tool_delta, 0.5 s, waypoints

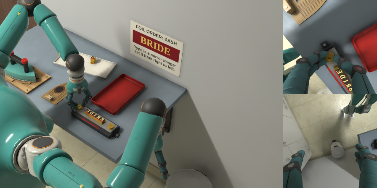R 57 986 734, 0 100 0, -60 0 80, 126, tips 0 -75 146, 12 74 147, -12 74 147. L -238 1154 1151, -1 100 0, 95 1 32, 14, tips 0 17 145, 12 -13 146, -12 -15 146. Base. Camera 1207, 2 68 73, 100 -3 0

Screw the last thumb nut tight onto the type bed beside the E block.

R499500501500500500500 L497499503500499632486t500492498i500505499m500504499 B500500500
